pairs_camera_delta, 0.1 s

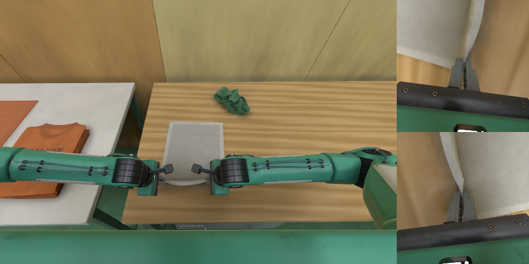R 43 185 663, -26 37 89, 0 -93 38, 4. L -139 187 663, 25 37 89, 1 92 -39, 5. Base. Head 0 52. Camera 1475, 0 -61 -79

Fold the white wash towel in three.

R: position x=+1 y=-21 z=-3 rotation rx=-6.6 ry=+0.0 rz=+0.0 grip=-4 | L: position x=+0 y=-21 z=-3 rotation rx=-6.6 ry=+0.0 rz=+0.0 grip=-1 | base forward=+0 left=+0 turn_left=+0.0 | head pan=-0.1 tilt=+0.0
